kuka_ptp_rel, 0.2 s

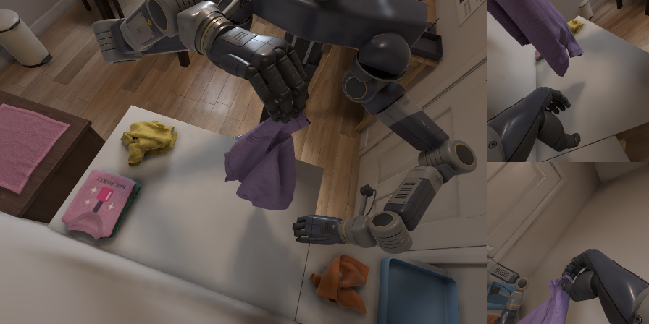R joints 41 100 -46 101 109 -43 2, 420 38 1342, 26 72 -65, 22 61 76, 2, tips 16 42 122, 21 59 125, 4 60 124, -13 56 122, -27 58 110. L joints 61 80 -85 87 106 -77 -58, 471 239 922, -2 9 -100, -17 98 9, 55, tips 15 -12 124, 21 -82 125, 4 -82 125, -13 -82 122, -28 -85 109. Torso joints 546. Base. Camera 657 34 1615, -41 -9 -91, -37 92 7

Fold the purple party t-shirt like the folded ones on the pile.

R: GRIP(0.5)
L: GRIP(55.6)
